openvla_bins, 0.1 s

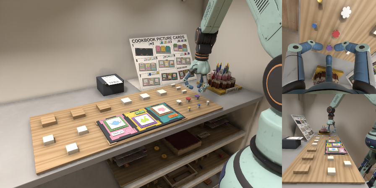R 269 -22 932, -2 90 44, -36 -41 84, 33, tips 0 -26 133, 20 12 132, -21 12 132. Base. Camera 460, 2 -90 -44

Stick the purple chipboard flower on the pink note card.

133 130 134 129 121 124 60 128 128 128 128 128 128 128 128 128 128 128 128
